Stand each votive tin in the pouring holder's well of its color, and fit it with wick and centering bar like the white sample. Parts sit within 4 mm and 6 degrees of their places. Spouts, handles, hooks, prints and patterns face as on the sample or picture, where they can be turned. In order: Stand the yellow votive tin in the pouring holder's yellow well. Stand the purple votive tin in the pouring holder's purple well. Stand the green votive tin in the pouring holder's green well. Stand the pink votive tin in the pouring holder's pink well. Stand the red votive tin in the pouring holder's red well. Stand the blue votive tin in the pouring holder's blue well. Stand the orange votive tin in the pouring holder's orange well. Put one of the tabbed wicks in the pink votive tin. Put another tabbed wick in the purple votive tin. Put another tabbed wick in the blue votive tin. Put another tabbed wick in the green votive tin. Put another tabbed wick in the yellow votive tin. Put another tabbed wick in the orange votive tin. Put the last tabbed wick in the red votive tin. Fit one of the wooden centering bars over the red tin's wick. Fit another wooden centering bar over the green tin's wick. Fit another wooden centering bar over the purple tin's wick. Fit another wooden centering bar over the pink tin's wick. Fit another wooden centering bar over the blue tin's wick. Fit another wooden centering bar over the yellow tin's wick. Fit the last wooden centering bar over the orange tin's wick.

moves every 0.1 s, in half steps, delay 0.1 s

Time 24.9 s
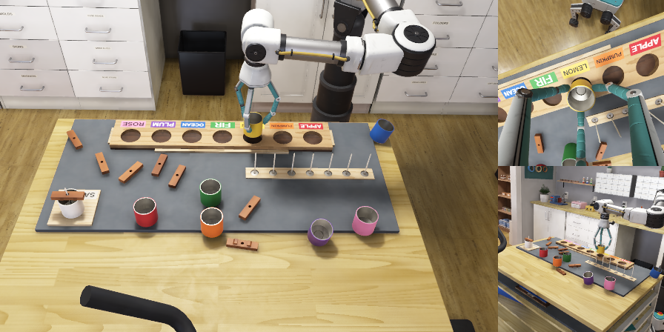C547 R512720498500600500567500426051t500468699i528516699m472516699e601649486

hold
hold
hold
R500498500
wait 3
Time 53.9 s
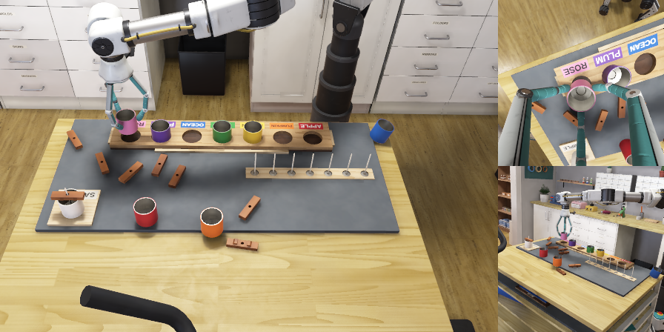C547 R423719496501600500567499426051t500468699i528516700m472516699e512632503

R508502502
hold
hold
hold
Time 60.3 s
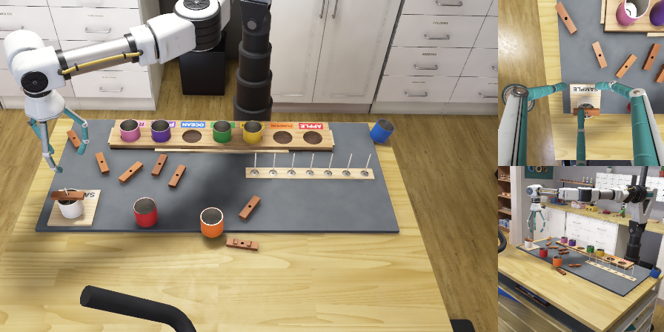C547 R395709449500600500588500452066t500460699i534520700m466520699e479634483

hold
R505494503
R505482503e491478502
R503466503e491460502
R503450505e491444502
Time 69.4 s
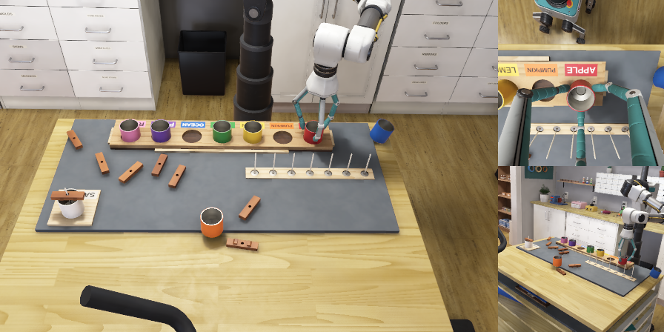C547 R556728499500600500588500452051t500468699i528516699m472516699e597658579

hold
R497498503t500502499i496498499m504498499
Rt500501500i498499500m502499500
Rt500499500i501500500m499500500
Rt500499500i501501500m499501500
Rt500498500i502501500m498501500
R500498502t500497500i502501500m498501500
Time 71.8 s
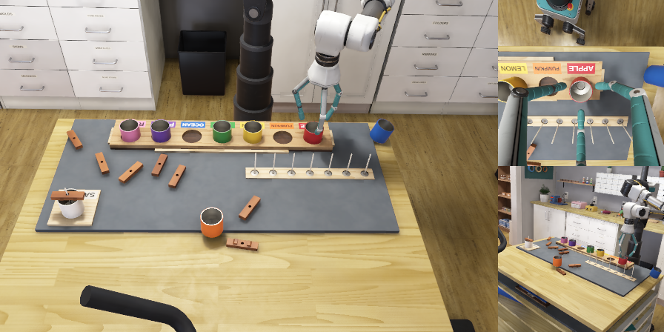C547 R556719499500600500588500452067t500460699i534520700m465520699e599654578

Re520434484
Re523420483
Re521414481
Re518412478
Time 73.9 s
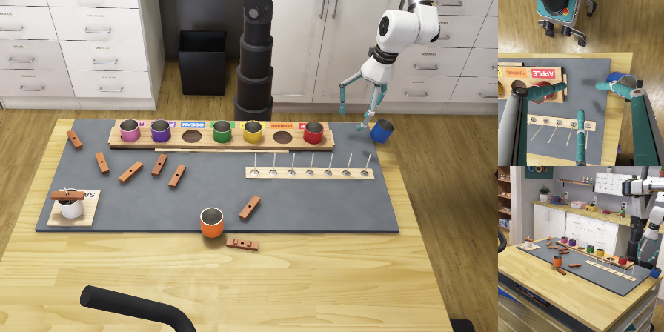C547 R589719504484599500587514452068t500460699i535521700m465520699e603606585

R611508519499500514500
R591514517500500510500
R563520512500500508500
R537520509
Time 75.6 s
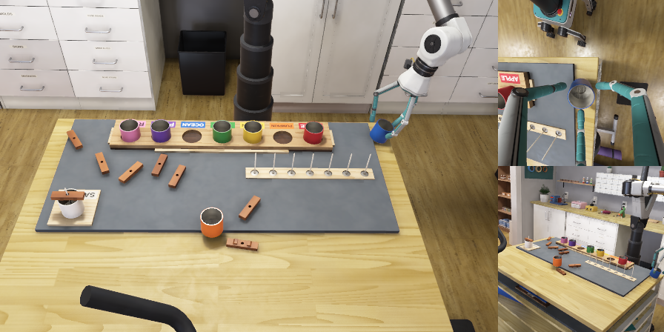C547 R610730508474597499585522452068t500460699i535521700m465520699e604616584

Rt500511500i490494500m510494500
Rt500501500i498499500m502499500
Rt500503499i494496498m505497499
hold
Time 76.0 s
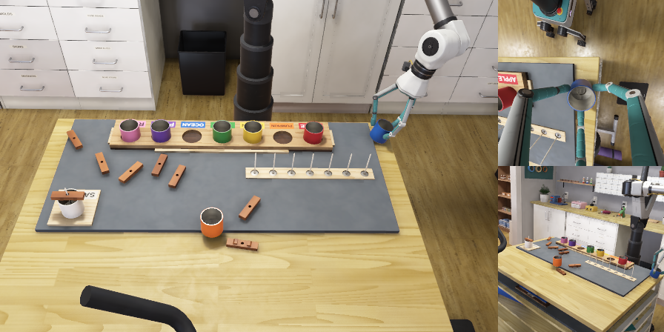C547 R610731508475597499585522452051t500469699i528516700m472516700e604617584

Rt500505499i493496498m507496498
Rt500505499
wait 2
R500490502
R503472503
R501448502
R489422501
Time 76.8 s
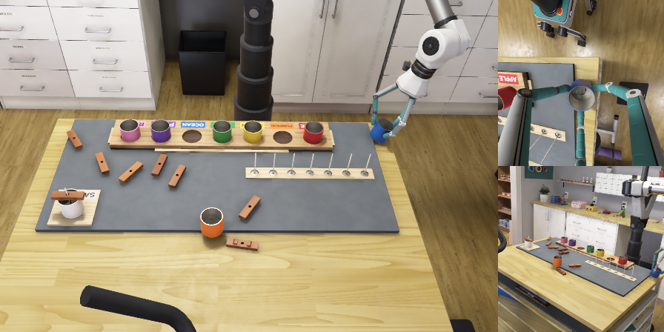C547 R610730508474597499585522452050t500469699i528516699m473515699e604616585

R465408499499500498500
R429410497
R394426494499500496500
R371450495501500494500
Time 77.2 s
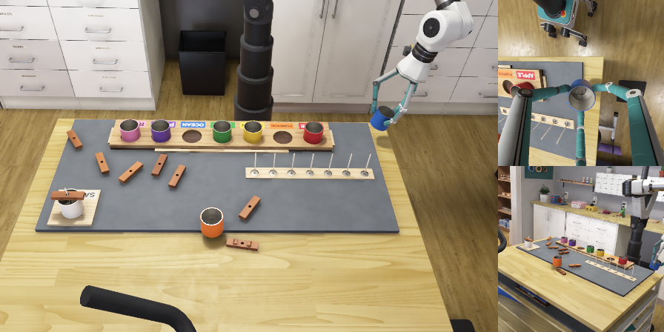C547 R605717507476597498585520452050t500469699i528516699m473515699e602604586

R361470494501500494500
R355482493501500494500
R355488493500500494500
R354490492500500494500
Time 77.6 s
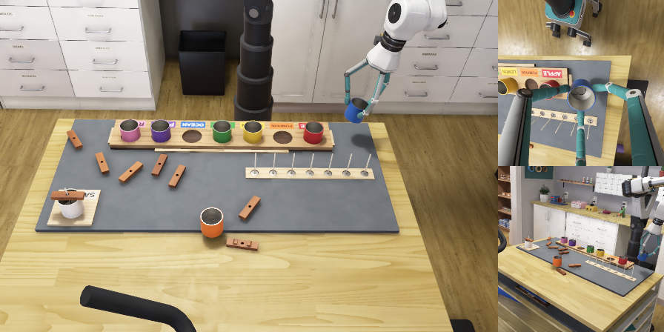C547 R583710506480598499586517452050t500469699i528516699m473515699e600593584

R354492492500500494500
R354492492500500494500
R355492493501500494500
R355492493501500494500
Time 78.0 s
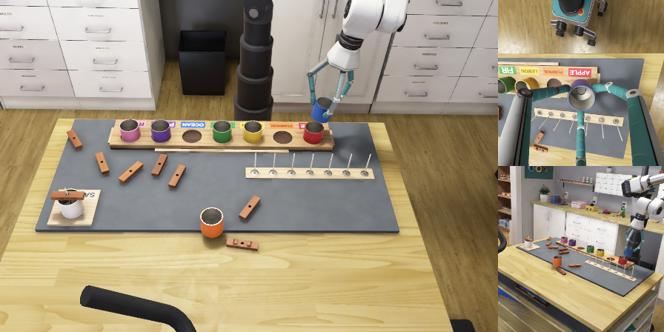C547 R558709503484599499587513452050t500469699i528516699m473515699e598586573

R355492495501500494500
R354492492500500494500
R353492494500500494500
R355492495500500494500
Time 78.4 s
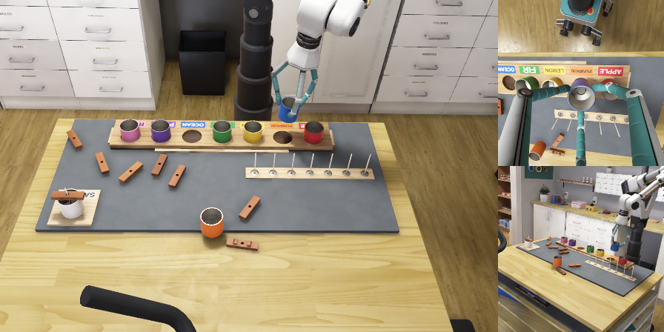C547 R534708502489599499587510452050t500469699i528516699m473515699e591578550

R355492495500500494500
R355492495500500494500
R353492494500500494500
R353494494500500494500
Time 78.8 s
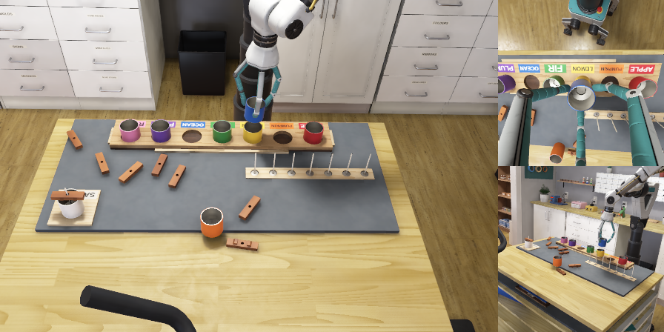C547 R510707500493600499587506452050t500469699i528516699m473515699e575573524

R355498495501498494500
R357506495501498494500
R365522495499500496500
R384546496499500496500
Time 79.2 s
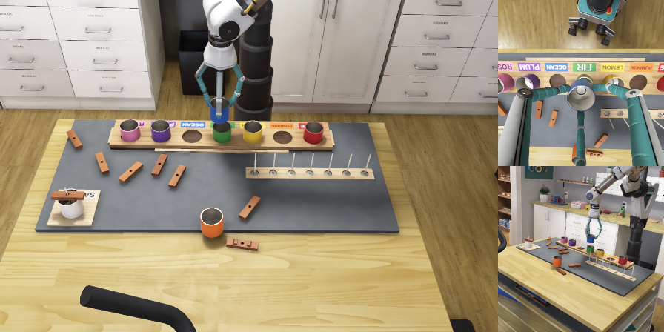C547 R485707498498600500588502452050t500469699i528516699m473515699e553574503

R412562498
R446564501
R475548502
R493528504
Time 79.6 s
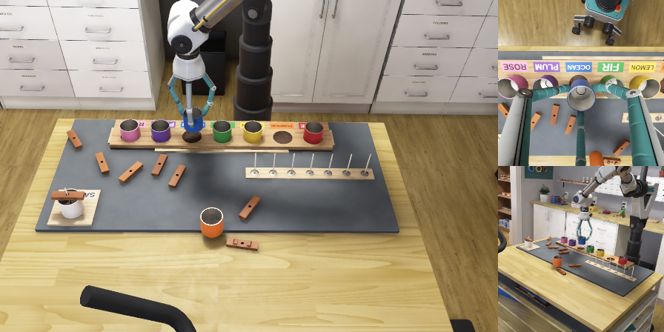C547 R469717497500600500588500452050t500469699i528516699m473515699e533582490

hold
hold
hold
hold
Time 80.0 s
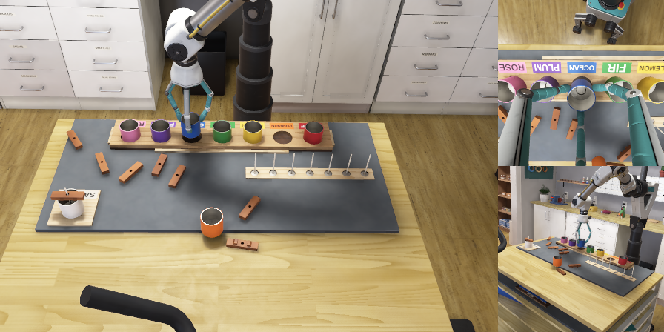C547 R468720497500600500588500452050t500469699i528516699m473515699e531584488

R499506504
R499518504
R499528504
R499530504
R499528504
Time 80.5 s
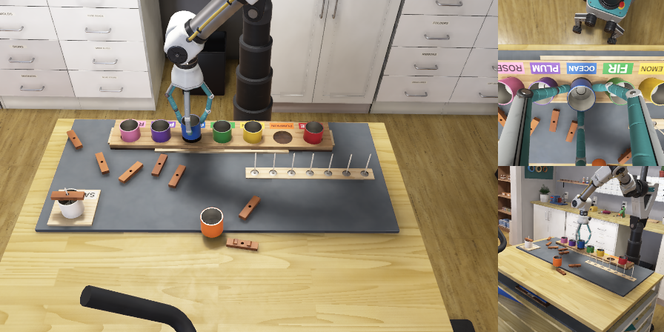C547 R468723497500600500588500452050t500469699i528516699m473515699e529586487

R499522504
R499514504
hold
hold
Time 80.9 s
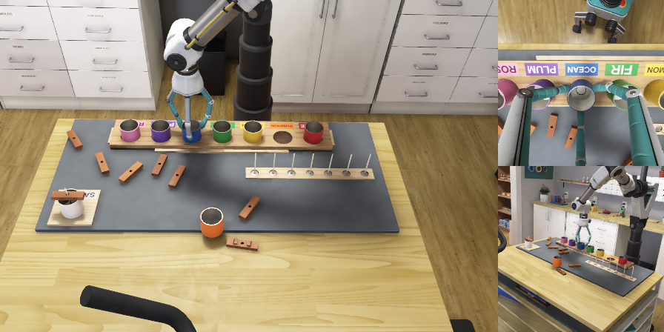C547 R468728497500600500588500452050t500469699i528516699m473515699e527588486

hold
hold
R500500502
R500502502t500504499i494497499m505497499
Rt500502500i498499500m502499500
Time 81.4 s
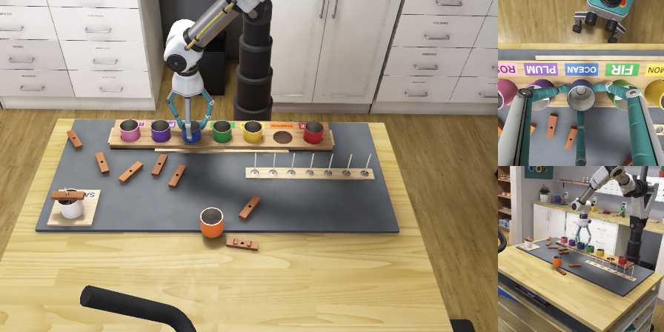C547 R468728497500600500588500452050t500469699i528516699m473515699e526588486

R499502504t500499500i501500500m499500500
Rt500499500i501501500m499501500
Rt500498500i501501500m499501500
Rt500498500i502501500m498501500
Rt500495500i504502500m496502500
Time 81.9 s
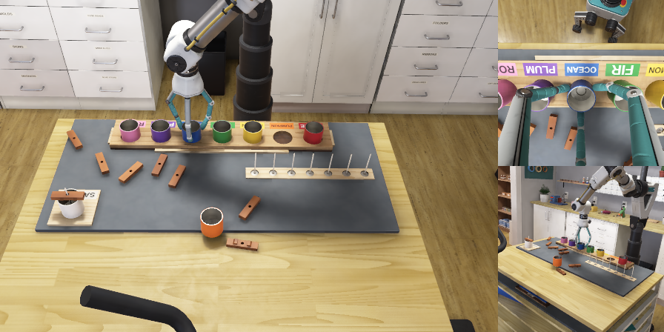C547 R468729497500600500588500452054t500467699i529517700m471516699e526588486

Rt500494500i505503500m495503500
Rt500495500m496503500
hold
R499496504
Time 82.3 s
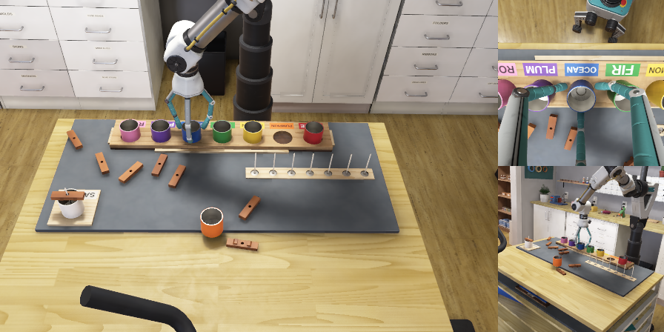C547 R468729497500600500588500452065t500461699i534520699m466519699e526589486

R500480502
R500460502
R503444486
R508440467
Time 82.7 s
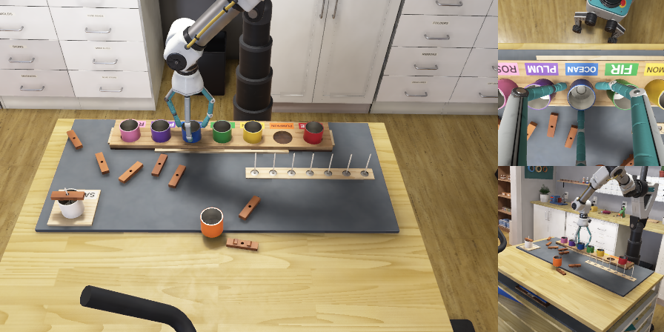C547 R468726497500600500588500452067t500460699i535520699m465520699e528587486

R517448432
R523462399t500499500i501501500m499501500
R530478373
R532488364
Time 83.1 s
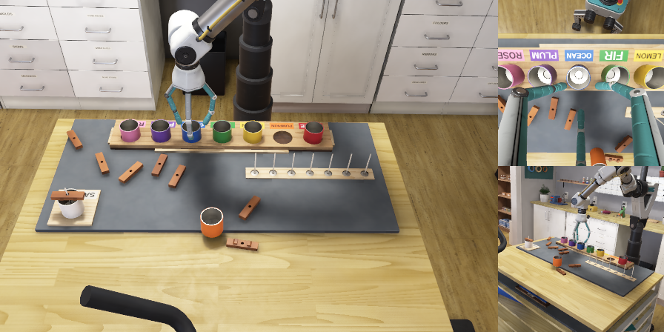C547 R470717487500600500588500452067t500460699i535520699m465520699e536584490

R533494362
R533496362
R532496364
R532496364
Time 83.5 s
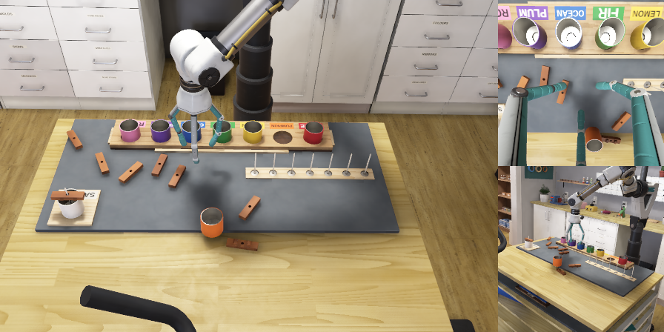C547 R476716463500600500588501452069t500459699i535521699m465521699e543589491

R532498364
R532498364
R531504370
R529510377
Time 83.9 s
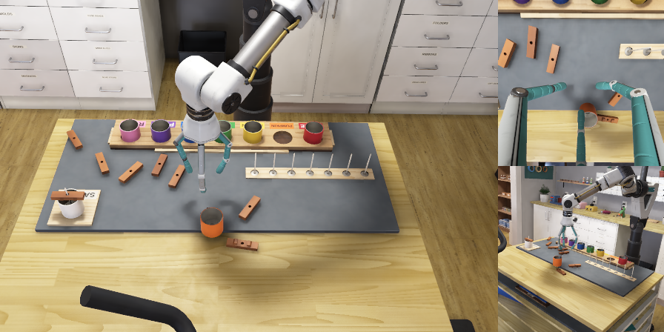C547 R482716439500600501588501452069t500459699i535521699m465521699e543598488

R521518406
R516522438
R506518468
hold
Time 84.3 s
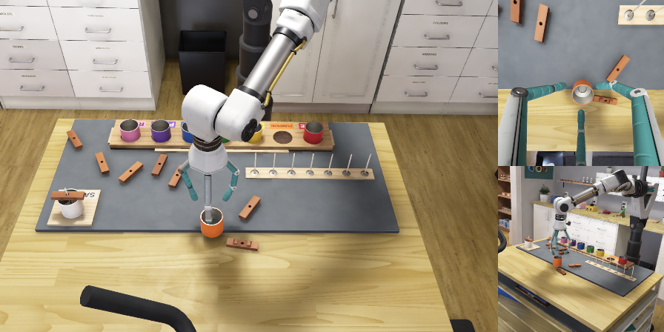C547 R486719420500600501588501452069t500459699i535521699m465521699e539607484

R500500500499500498500
hold
hold
hold
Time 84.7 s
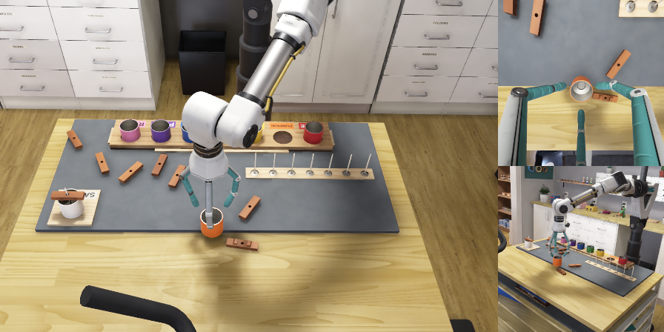C547 R487721419500600500588500452069t500459699i535521699m465521699e537609484

R499502504
R499512504
R499524504
R499534504
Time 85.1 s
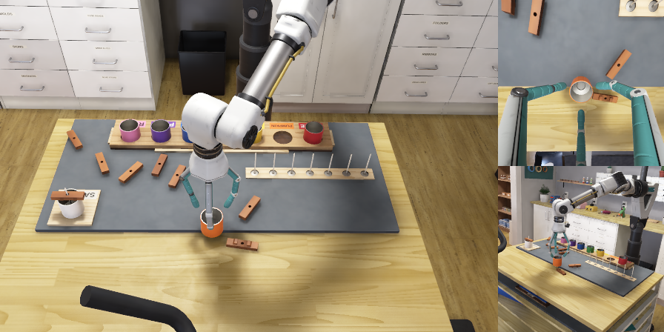C547 R487722419501600500588500452069t500459699i535521699m465521699e537609484

R499536504
R499534504
R499528504t500504500i496498500m503498500
Rt500510500i491495500m508495500
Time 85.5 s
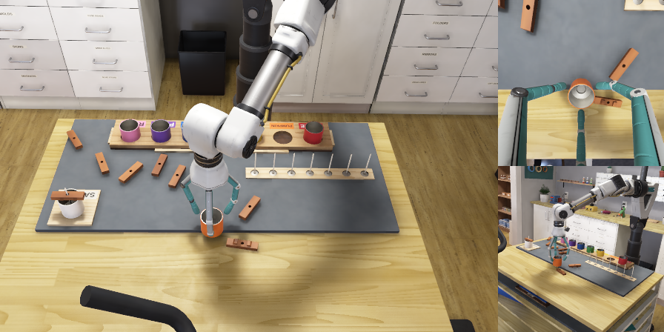C547 R487728419500600500588500452068t500459699i535521699m465521699e536613483

Rt500511500i490494500m510494500
Rt500511500i490494500m510494500
Rt500501499i497498499m502499499
Rt500503499i495496498m504498499
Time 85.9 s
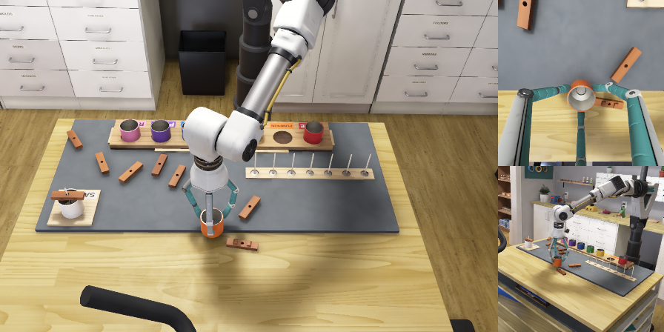C547 R487730419500600500588500452051t500469700i528517700m472516700e536614483

hold
R499494504
R499484506i495497499
R499464506
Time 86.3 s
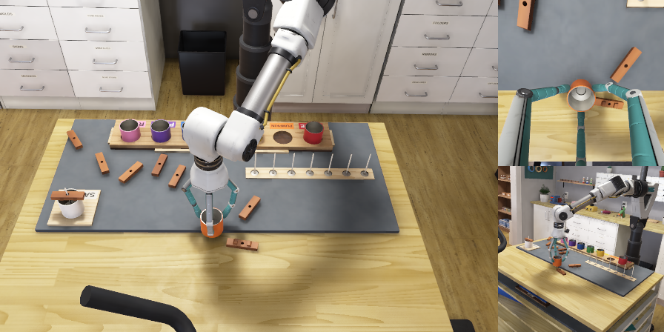C547 R487730419500600500588500452051t500468699i528516699m472516699e536614483

R502440507
R507412514
R515396531
R529392557
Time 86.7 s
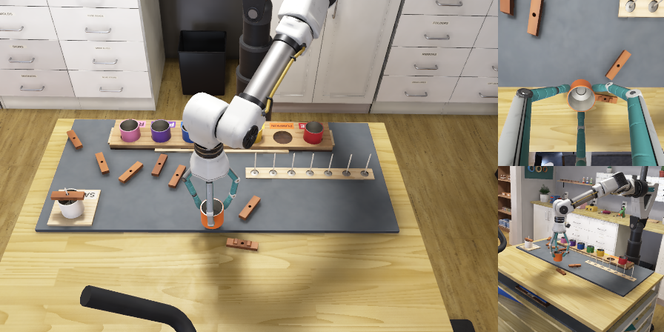C547 R487719419501600500588499452051t500468699i528516699m472516699e538609484

R546406582
R561434604
R567462618
R570484625
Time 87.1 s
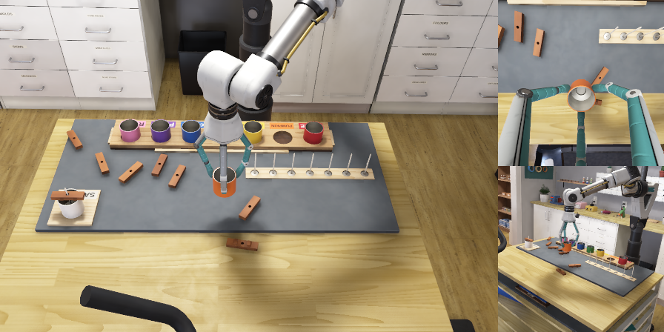C547 R495705433501600499588499452051t500468699i528516699m472516699e552597492

R571496627
R571500627502500500500
R571502627
R571500627
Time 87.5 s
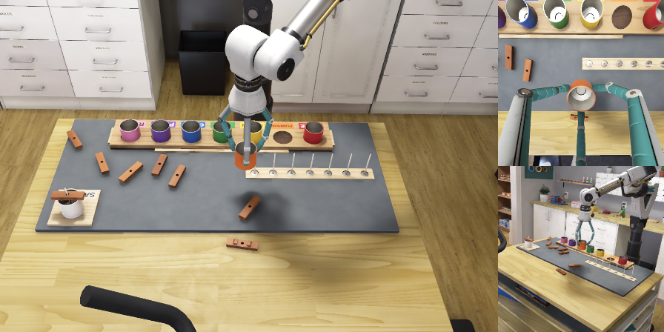C547 R508705454500600499588499452051t500468699i528516699m472516699e567590505

R571502627
R571502627
R572506625
R572514625
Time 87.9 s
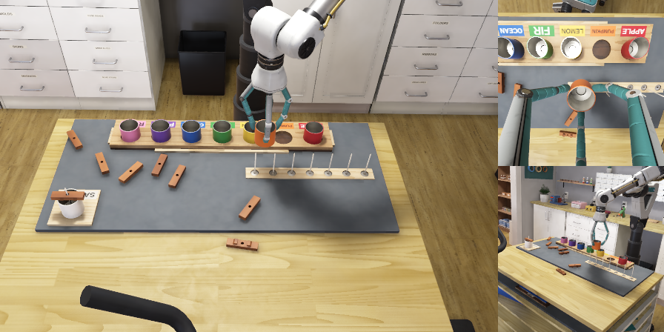C547 R521705476500600499588499452051t500468699i528516699m472516699e580586521

R565530617
R555554600
R541568576
R524568545
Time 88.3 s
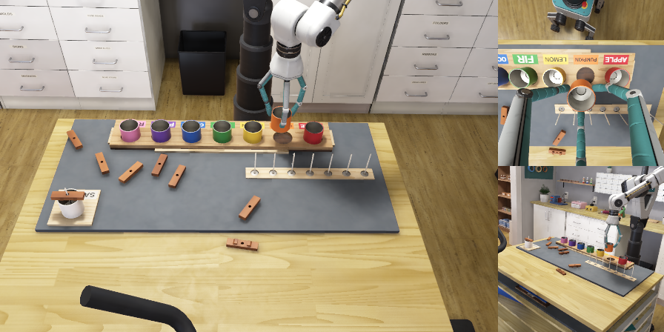C547 R532712495500600499588500452051t500468699i528516699m472516699e590586537

R509552523
hold
R499510504
hold
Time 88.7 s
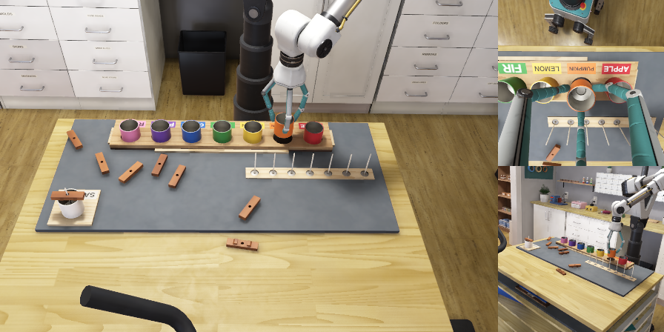C547 R534720499500600500588500452051t500468699i528516699m472516699e592591538

hold
hold
R500508502
R500520502
R500528502
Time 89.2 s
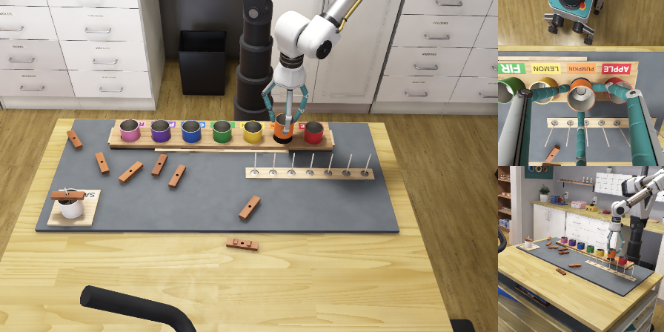C547 R534721499500600500588500452051t500468699i528516699m472516699e592592538

R500528502
R500526502
R498522501
R497514503
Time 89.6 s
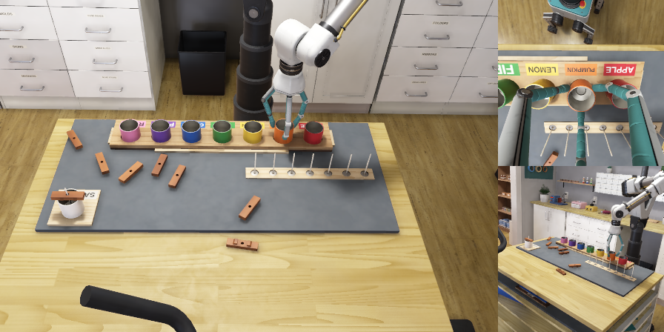C547 R534727499500600500588500452051t500468699i528516699m472516699e593596536

R499506504
R499500504
hold
hold
Rt500502499i497498499m502498499
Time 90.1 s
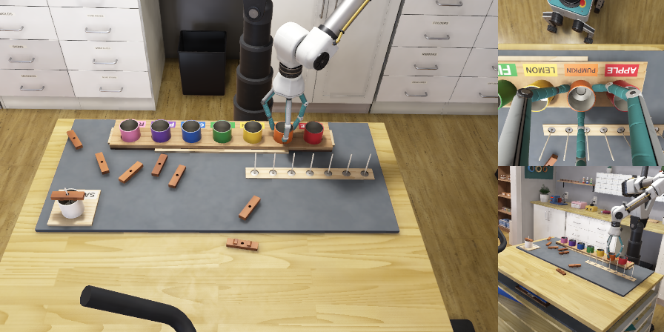C547 R534728499500600500588500452051t500468699i528516699m472516699e593598535

Rt500501500i499500500m501500500
Rt500499500i501500500m499501500
Rt500498500i501501500m499501500
Rt500498500i502501500m498501500
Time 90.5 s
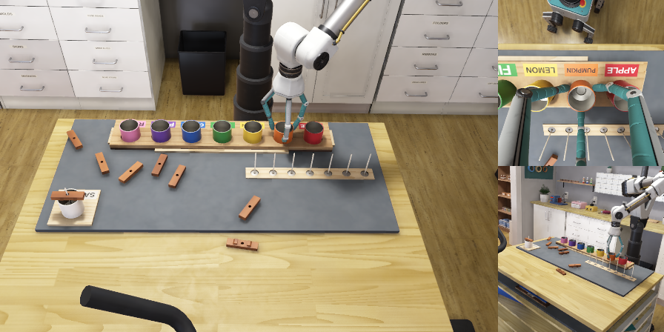C547 R534728499500600500588500452053t500467699i529517699m471517699e593598535

Rt500497500i502501500m497501500
Rt500494500i506503500m494503500
hold
Rm497502500
hold
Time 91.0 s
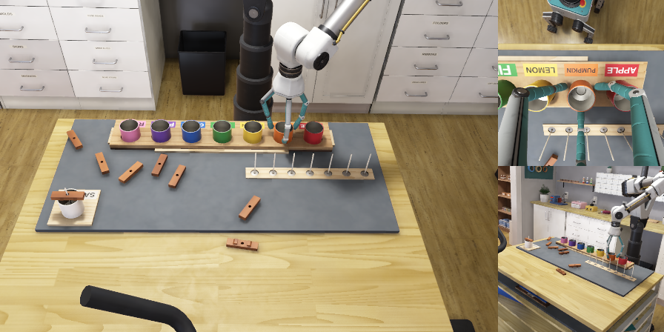C547 R534728499500600500588500452065t500461699i534520699m466519699e593598535

R500490502
R500472502
R496450499
R490430491
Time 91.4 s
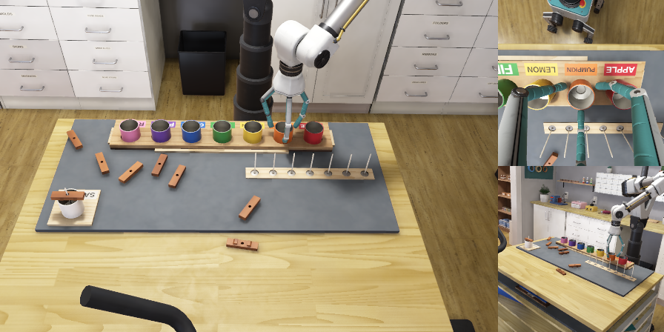C547 R534726499500600500588500452067t500460699i535520699m465520699e593596535

R480422474
R461426443
R443440416t500504500i496498500m504498500
R430462394t500509500i491495500m509495500
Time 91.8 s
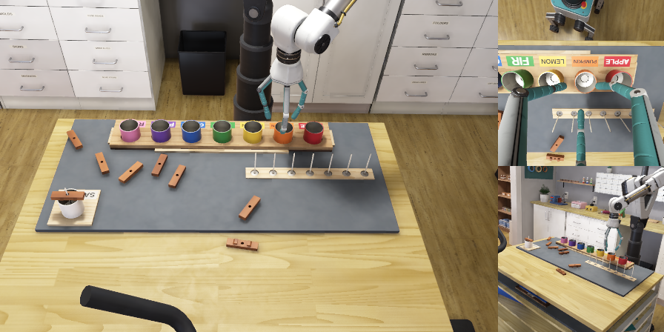C547 R530713492501600500588499452067t500460699i535520699m465520699e591590536

R425480388500500502500t500511500i490494500m510494500
R426496393t500511500i490494500m510494500
R437506408t500511500i490494500m510494500
R454516435t500511500i490494500m510494500
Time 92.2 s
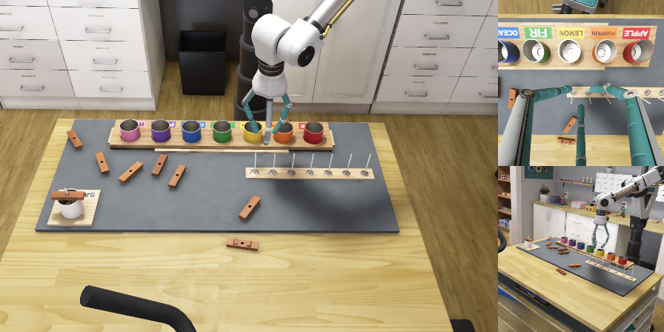C547 R518711473500600501588500452038t500475699i522513699m478513699e583592521

R470520462t500501500i497498499m503499499
Rt500504499i494496498m506496498
R494506499t500503500i497498500m503498500
Rm502499501
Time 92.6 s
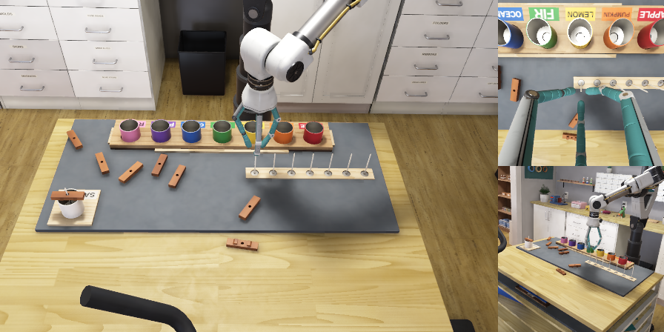C547 R513714466500600500588500452020t500482699i514508698m486508698e577596512

R499498504t500499501i501500501m499501501
Rt500504499i495497498m505497498
R500498502t500501500i499500500m501500500
R500512502t500503499i496498499m503498499
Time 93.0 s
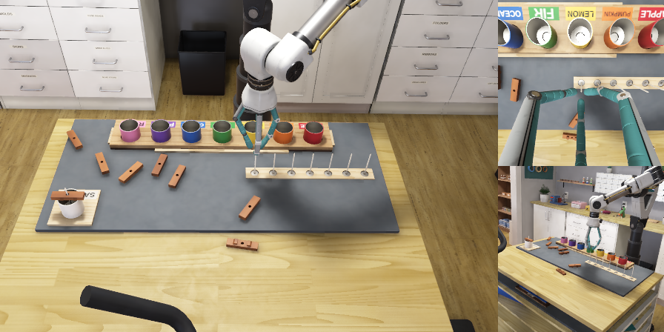C547 R513714466500600500588500452013t500486699i511506698m489506698e577596512

R499528504t500499501i502501502m498501502
R499540504i502501501m498501501
R500544502t500500501i500500501m500500501
R500532502t500505500i496498500m504498500
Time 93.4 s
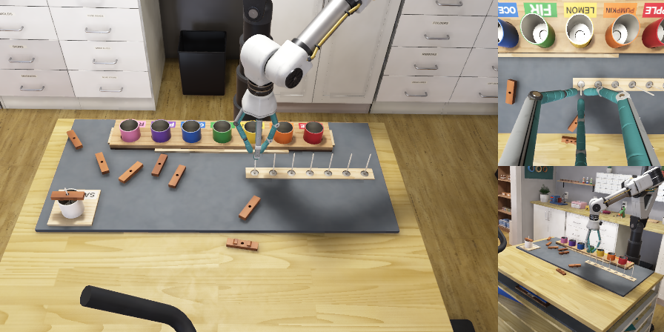C547 R514719466500600500588500452016t500485700i512507700m488507700e577599511

hold
Rt500505500i495497500m505497500
Rt500505500i496497500m504497500
Rt500505500i496497500m504497500
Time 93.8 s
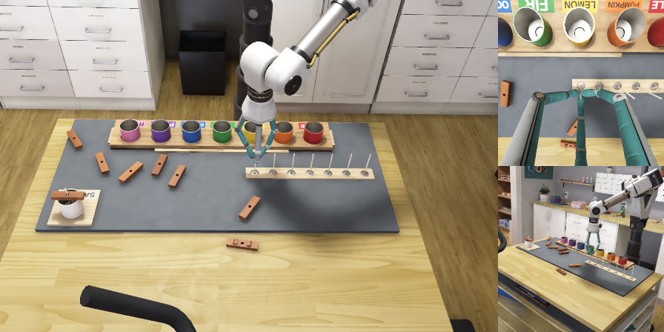C547 R514722466499600500588500452003t500491700i507504700m493504700e577601510

Rt500502500i496498500m504498500
Rt500502499i497498499m503498499
Ri497498498
hold
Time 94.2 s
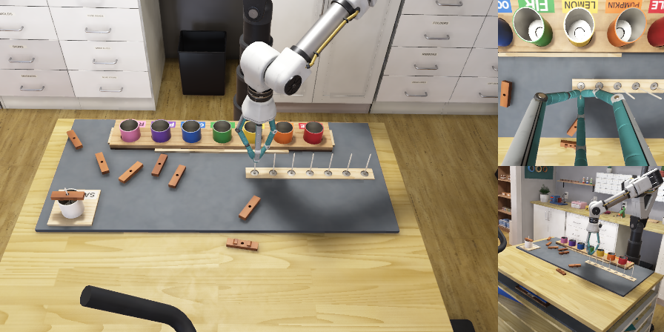C547 R514722466500600500588500452000t500493700i505503700m495503700e577601510

R497492503
R497476503
R495456505
R474438512
